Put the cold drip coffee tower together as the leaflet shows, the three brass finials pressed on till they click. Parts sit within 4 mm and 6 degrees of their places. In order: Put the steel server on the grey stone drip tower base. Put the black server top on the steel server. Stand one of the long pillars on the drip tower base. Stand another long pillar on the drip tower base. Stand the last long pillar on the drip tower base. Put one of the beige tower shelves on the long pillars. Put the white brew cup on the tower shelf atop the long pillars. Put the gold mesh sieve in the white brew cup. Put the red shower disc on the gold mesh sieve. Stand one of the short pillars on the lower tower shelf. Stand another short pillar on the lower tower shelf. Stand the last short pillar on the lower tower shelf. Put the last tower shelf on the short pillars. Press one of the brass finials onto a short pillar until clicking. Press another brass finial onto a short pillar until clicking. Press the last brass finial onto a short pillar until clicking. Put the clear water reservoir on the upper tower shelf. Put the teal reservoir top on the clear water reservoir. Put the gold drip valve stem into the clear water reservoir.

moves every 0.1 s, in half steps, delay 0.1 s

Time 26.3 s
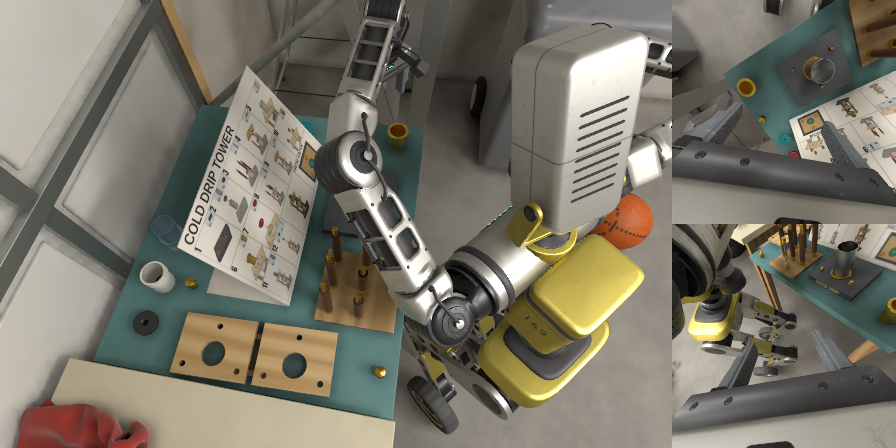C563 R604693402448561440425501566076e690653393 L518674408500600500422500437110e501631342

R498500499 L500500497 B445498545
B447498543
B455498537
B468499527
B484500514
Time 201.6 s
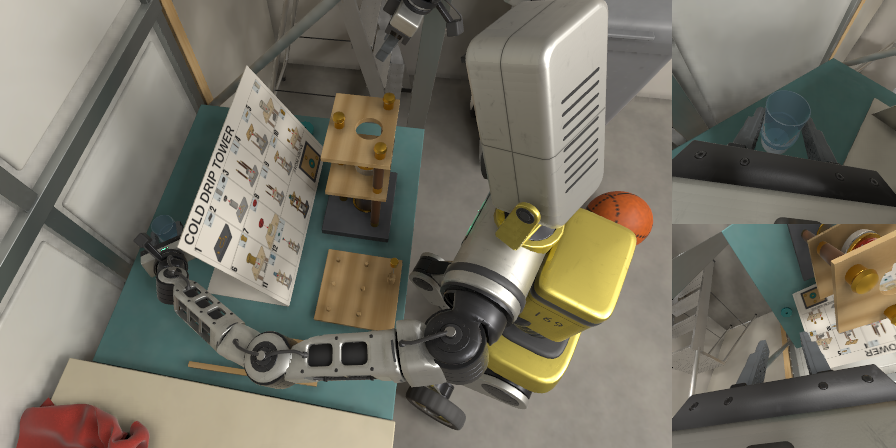C563 R520652427462591515463500407044e599637444 L389723362461544581590499544052e468682277

L505442504500510500500
L509420505500516500500
L512400507500518500500
L518392512500520500500e493444502
L524392515500520500500e493442505
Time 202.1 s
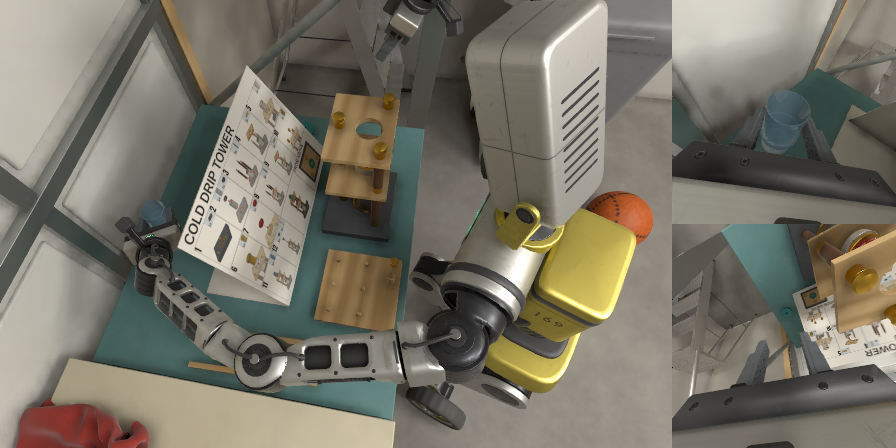C563 R520652427462591515463500407044e599637444 L390704363469544584594499535052e466673275

L529390518500520500500
L533392522500518500500
L538396526500518500500
L541398529500518500500
L548400529500518500500
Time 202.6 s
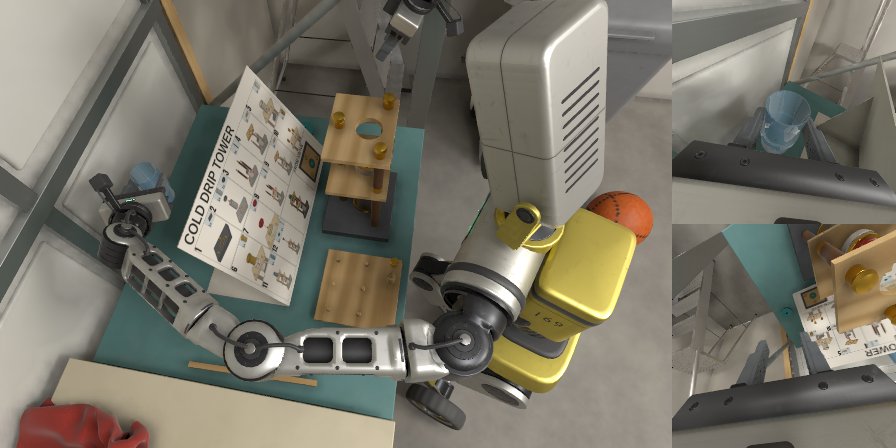C563 R520652427462591515463500407044e599637444 L399675368485544588598499517052e466658278

L557404528500518500500
L565410525502520501500
L575416525503524500500
L585424523501526498500
L591432518500526500500
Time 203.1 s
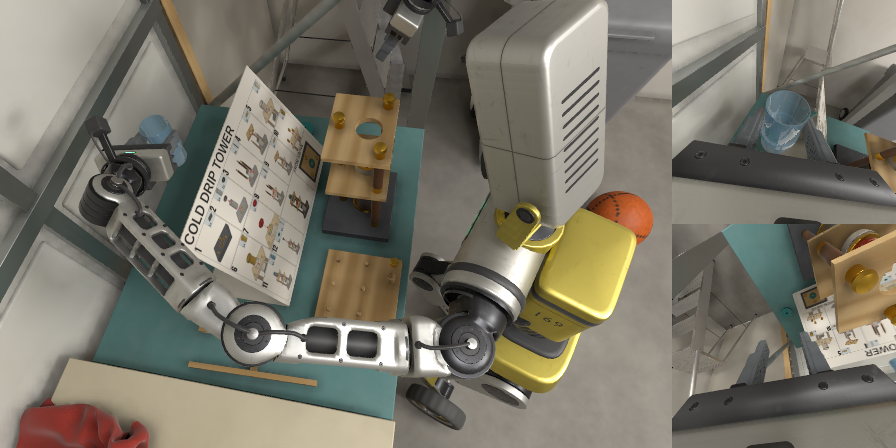C563 R520652427462591515463500407044e599637444 L415649375501544590600500498052e467647282

L601440513500526500500
L606448509500528500500e507474485
L609456506500530500500
L610462505500530500500
L613466504500530500500
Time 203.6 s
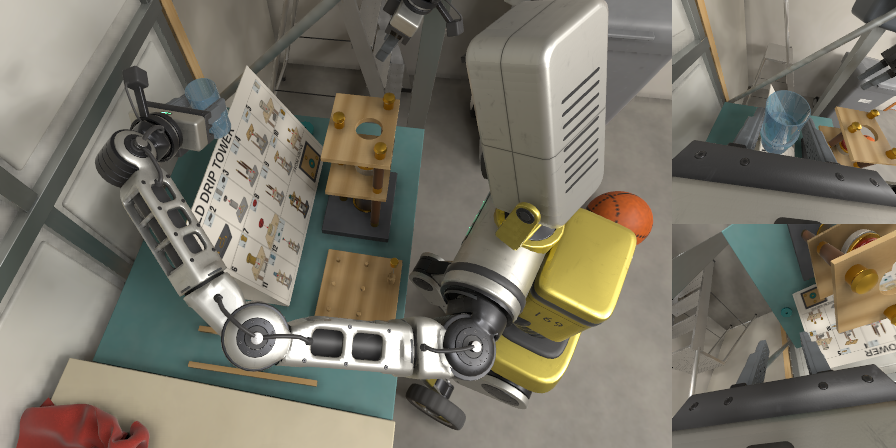C563 R520652427462591515463500407044e599637444 L443633379524544586596500473052e469640279

L616470504500530500500
L616474504500528500500
L616478507501528498500
L616484510501530498500e504488514
L615492511500528500500
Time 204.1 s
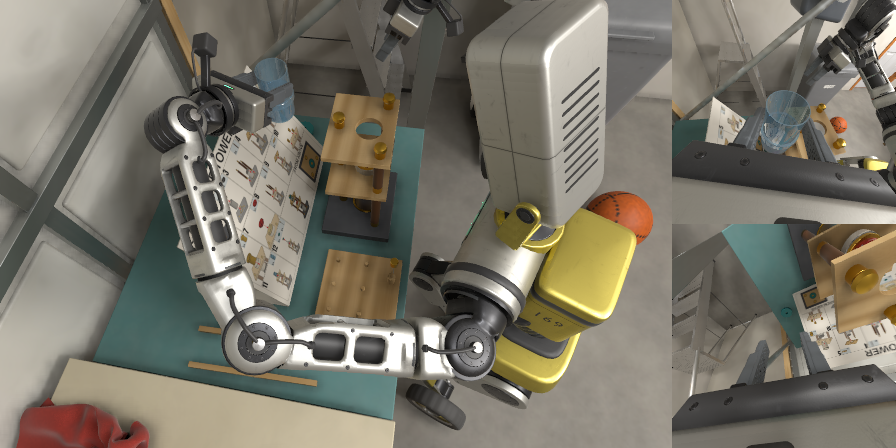C563 R520652427462591515463500407044e599637444 L474626380546544577586500448052e470637279

L612504514500526500500
L610516517500526500500
L597530520500524500500
L579540518501520498500
L551544511501514498500
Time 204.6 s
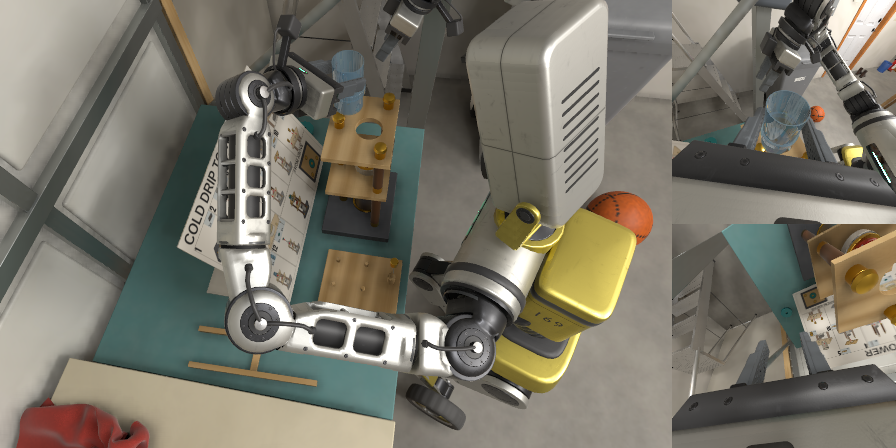C563 R520652427462591515463500407044e599637444 L504628385564544563570500429052e470637286

L526542503500510500500
L510534500
L503524500
L500518500
L497512500
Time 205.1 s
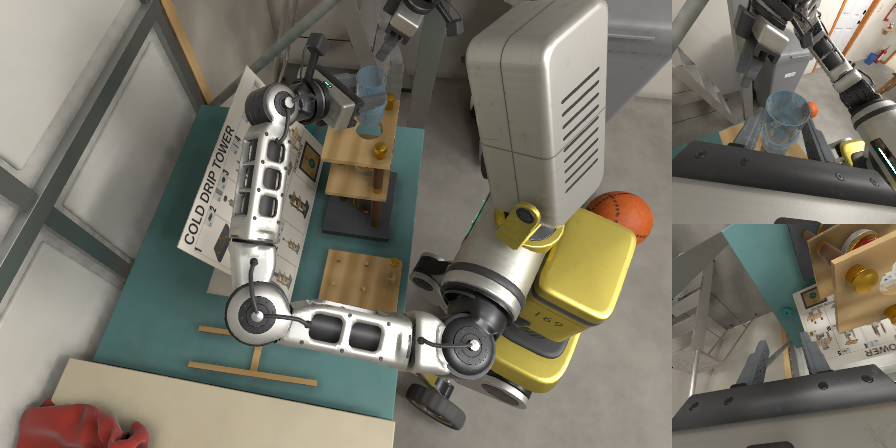C563 R520652427462591515463500407044e599637444 L512638386569544558564500423052e469642288

L497506500
hold
hold
L500500500
L500504500
L501508498
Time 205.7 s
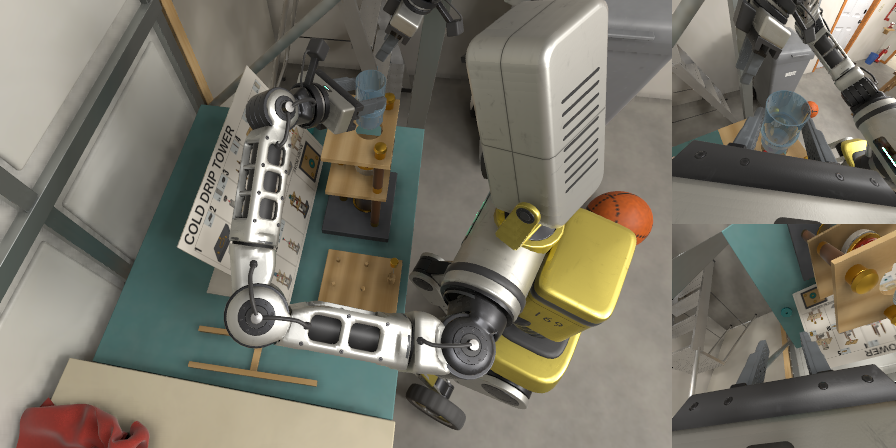C563 R520652427462591515463500407044e599637444 L512640386569544558564500424052e469643288

L500512497498500499500
L498512499
L498512499
L500512500
L500510500
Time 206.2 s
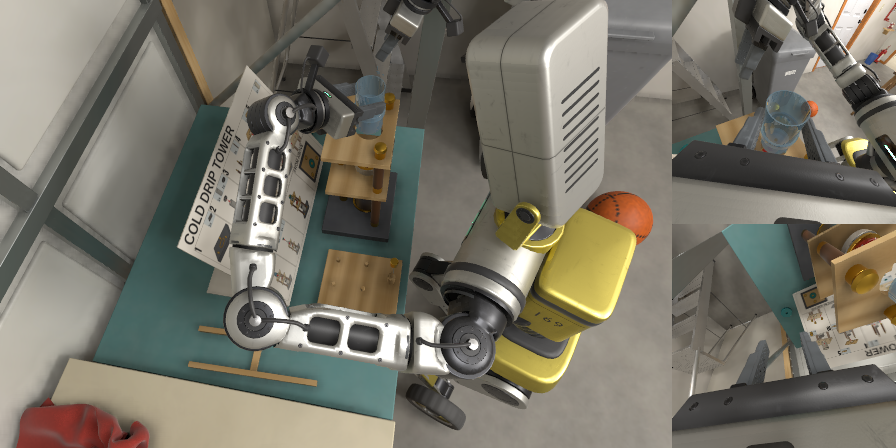C563 R520652427462591515463500407044e599637444 L512643386569544558564499424052e468644287

L500510500e499500494
L500512500e499500494
L501510498
L500510500
L500512500
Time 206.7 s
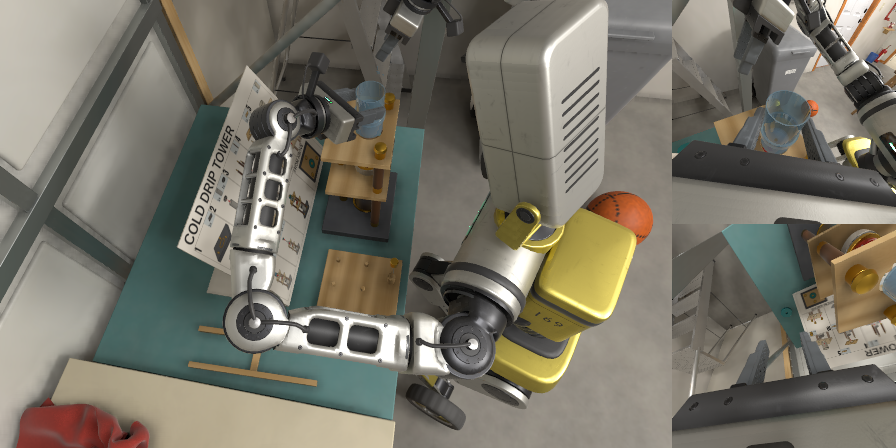C563 R520652427462591515463500407044e599637444 L512646386569544558564499424052e468645286

L500512500
L500512500
L500512500
L500510500
L500510500
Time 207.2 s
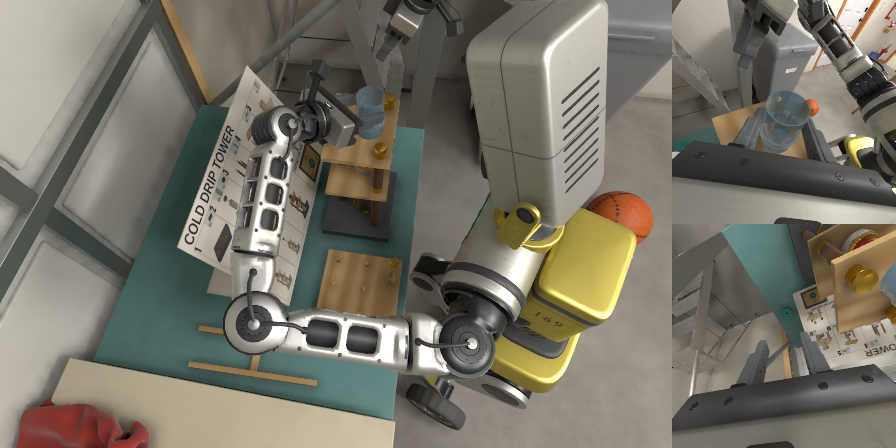C563 R520652427462591515463500407044e599637444 L512649386569544558564499424052e467647286

L500510500
L500512500
L500512500
L500512500
L500510500
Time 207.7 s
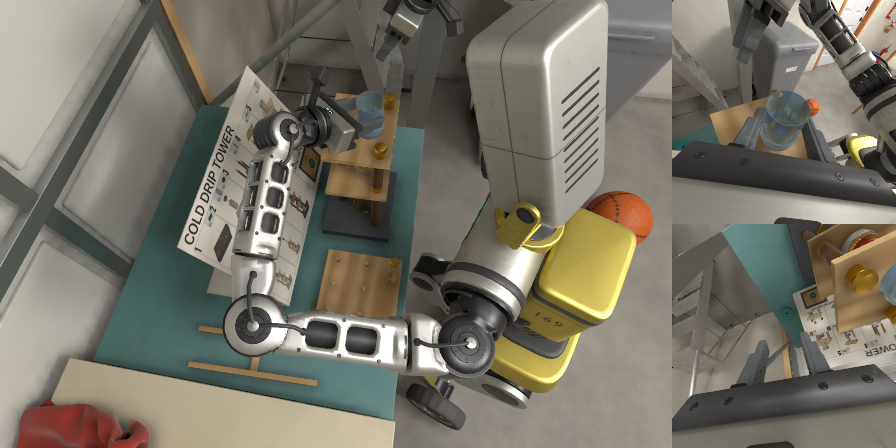C563 R520652427462591515463500407044e599637444 L512652386569544558564499424052e467648285

L500510500
L500510500
L500512500
L500508500
hold
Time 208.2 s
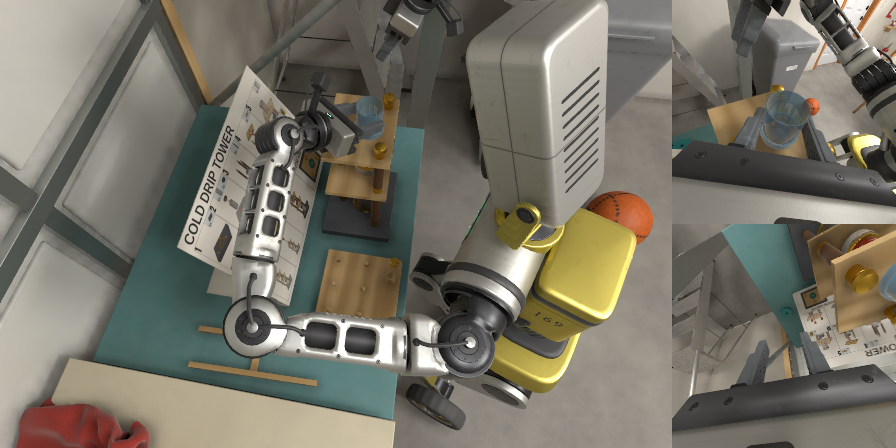C563 R520652427462591515463500407044e599637444 L512655386569544558564499424052e467650285

hold
L500502500500500500524
hold
hold
hold
R499502502500502500500 L500494500
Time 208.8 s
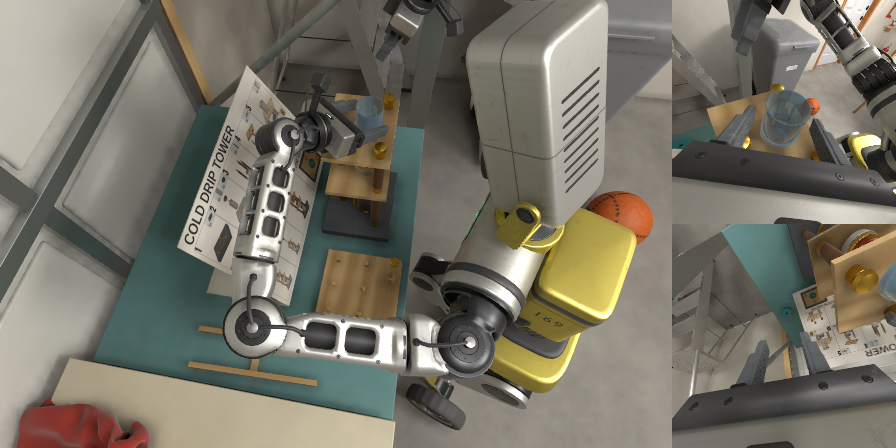C563 R520652427462591515463500407044e599637444 L512656386569544558564499424076e467650285

R499512504500506497500 L500478500
R498528509498512493500 L498464499
R497546516495520491500 L497456497
R496558520493528489500 L489456491499498502500
R497566523493530486500e490510502 L473458476497496503500
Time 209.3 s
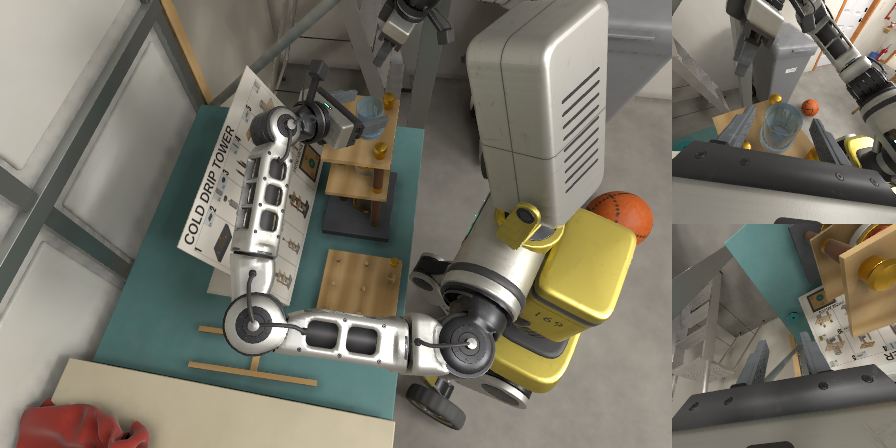C563 R520659430469594517453500412044e597639444 L511648385569544558565499424076e467647286

R495568522491532485500e487510503 L457464457497494503500e503480461
R495570522490534487500e486516504 L440474441497494503500e502488444
R495570522489532488537e483518505 L434484433496492505500
R495566519488532490500 L439492435496492505500
R496560515486532489500 L453498444495492503500
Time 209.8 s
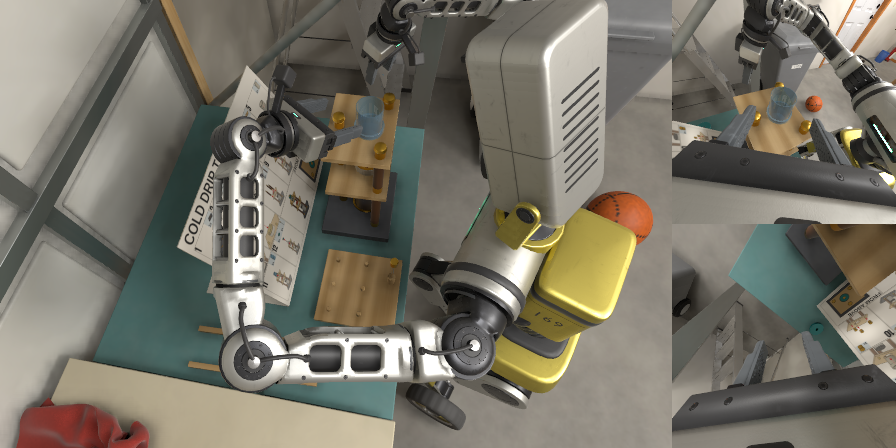C563 R518678436486598515428500430065e594642445 L497640371563548561570500428076e468643274

R497556513486532489500 L467500458495494503500
R498550509486534491500 L480498474496496505500
R498546506486534491500 L492498488497498503500
R498544506485532493500
R497540503485532493500
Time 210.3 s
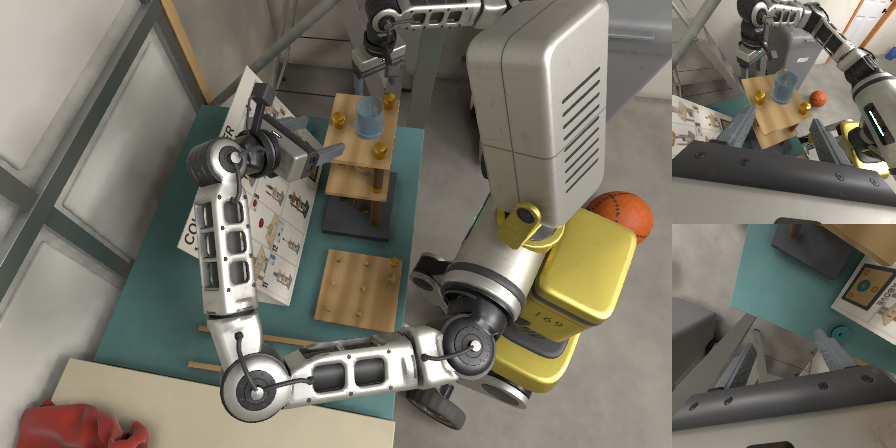C563 R517693439499600504410500456081e589647446 L491640363559552562573499431076e469644265

R500536500484532495500
R498534496483532496500
R498530496484532497500
R498526496484532497500
R497526495483532499500
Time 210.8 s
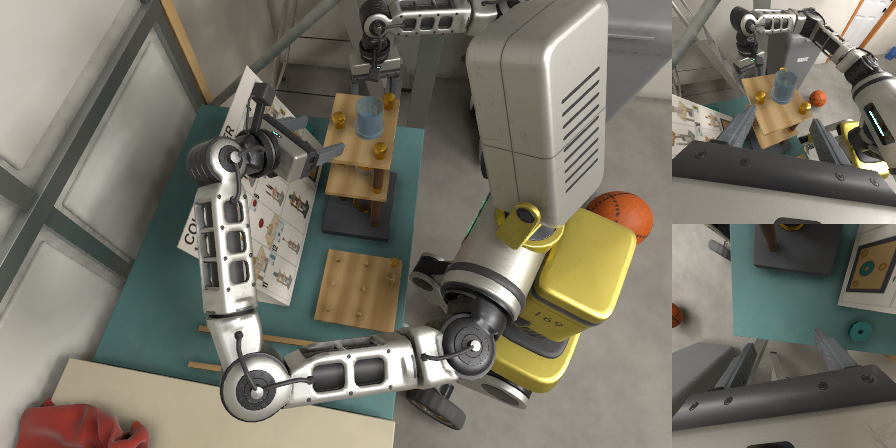C563 R517702438502599488401500486081e588652447 L491640363559552562572499431076e469644266

R496524492483532499500e509508502
R495522493483534502500
R492520494483534502500
R487520494483532502500
R480520496483532505500
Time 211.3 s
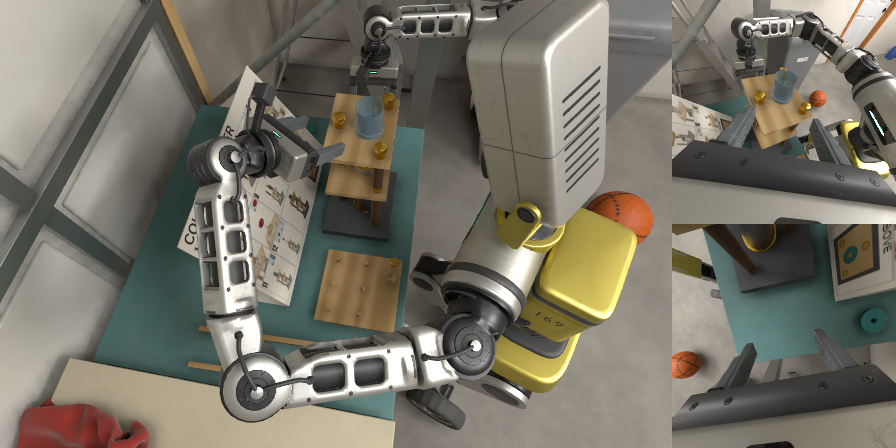C563 R515708436495596472402500517081e590656447 L491640363559552562572499431076e469644265

R476522498482532506500
R470522502484532507500
R463520504485532506500
R457520506485532509500
R446520510487532510500
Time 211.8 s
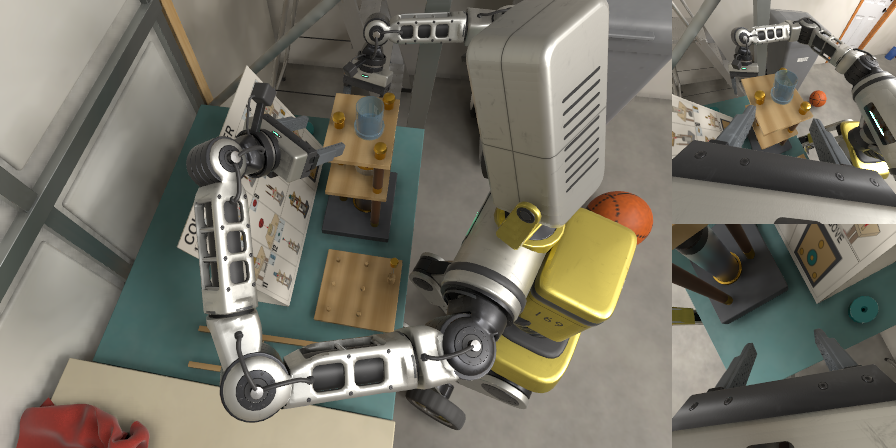C563 R507714437480590461411500546081e590660447 L491640363559552562572499431076e469644265

R433522515487532510500
R420522519486532511500
R409522526487534513500
R401522530489534514500
R402524528490530512500
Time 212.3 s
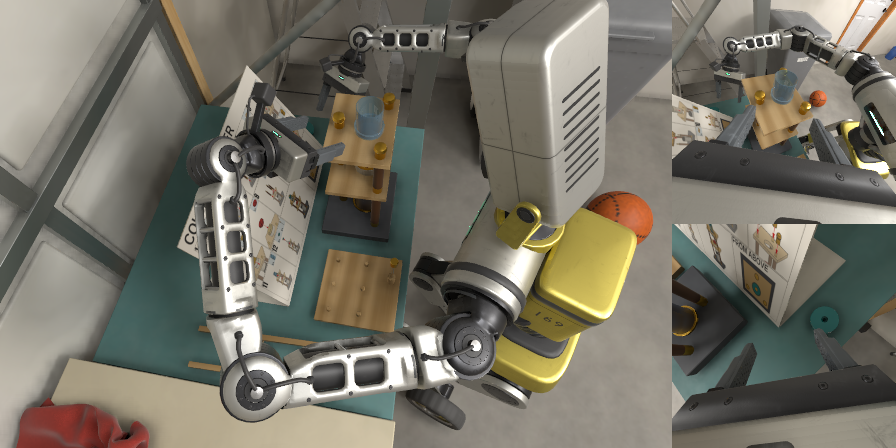C563 R486720442459581459430500572081e580666445 L491640363559552562572499431076e469644265

R412526526491526511500
R432524520494522511500
R455522514498516509500
R475520508499510504500
R489518504
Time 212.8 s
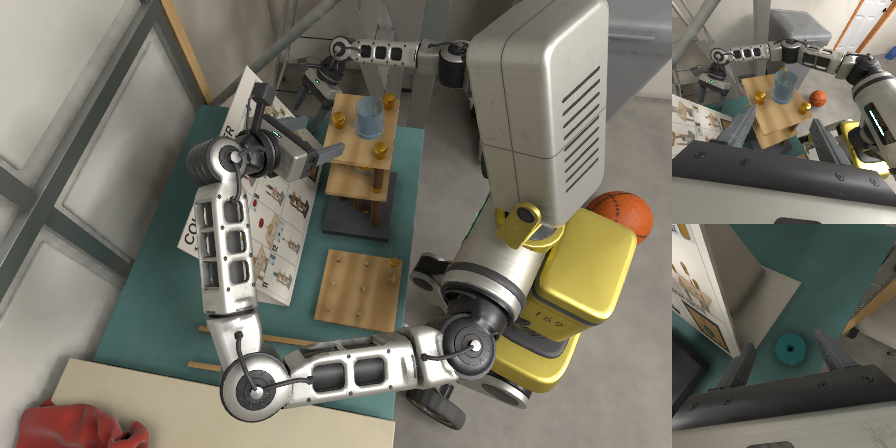C563 R468726448444575464446500584081e564674438 L491640363559552562572499431076e469644265

R497512500502502501500
R500508500
hold
hold
hold
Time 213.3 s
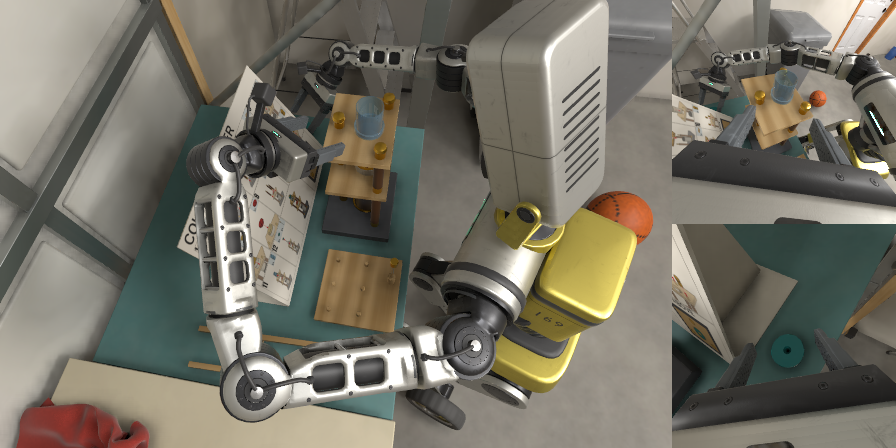C563 R467729448443574465447500585081e563675437 L491640363559552562572499431076e469644265

R502520501
R503538503
R502542501
R500534500
R501522498
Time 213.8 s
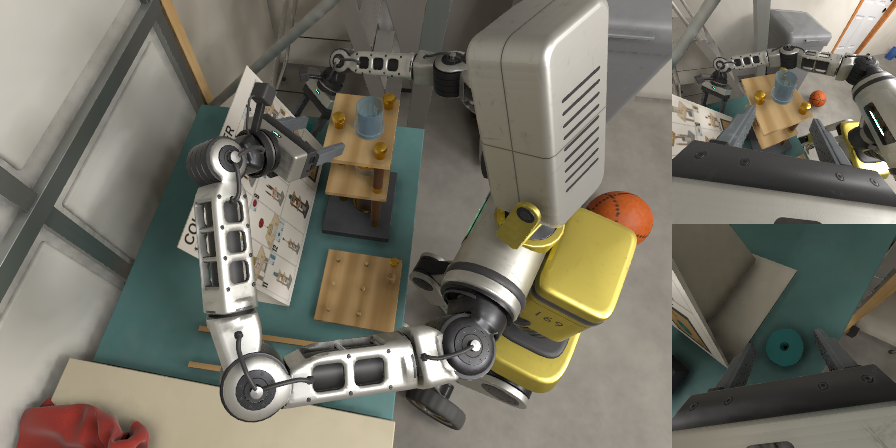C563 R467736448443574465447500585081e561679436 L491640363559552562572499431076e469644266

hold
R500500500
R500500500500500500460
R500500500500500500460
R500500500500500500460
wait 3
R500500500500500500460
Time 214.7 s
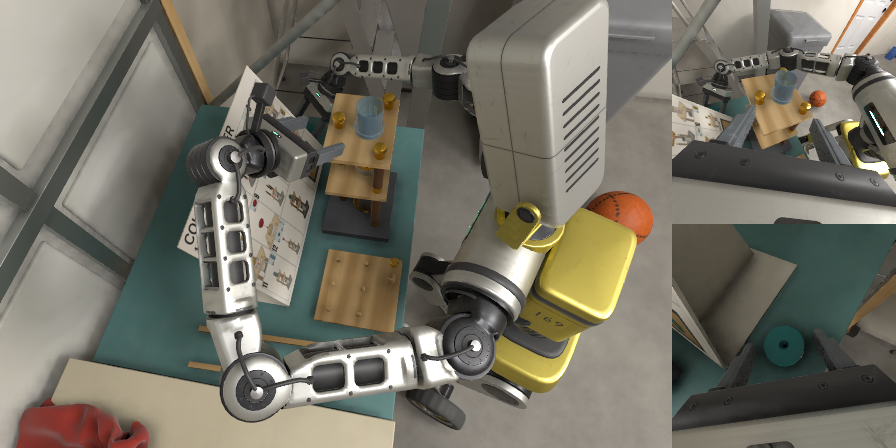C563 R467738448443574465447500585064e561680435 L491640363559552562572499431076e469644265

R500500500500500500460
R500500500500500500490
R500500500500500500490
R500500500500500500490
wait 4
R500484500
R500464500
R507436495e524458525
R516416487500498500500
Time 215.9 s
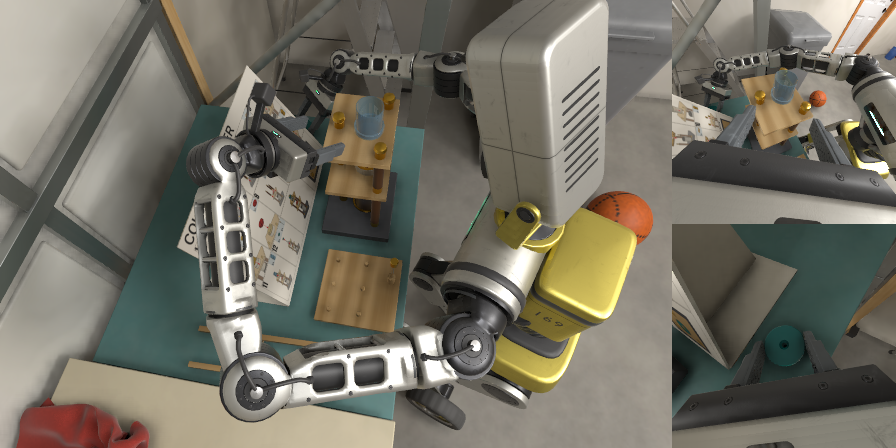C563 R467734448443574465447499585054e562678436 L491640363559552562572499431076e469644265

R533410478
R546416466
R557422456
R559428450498496499500
R547424448498492499500
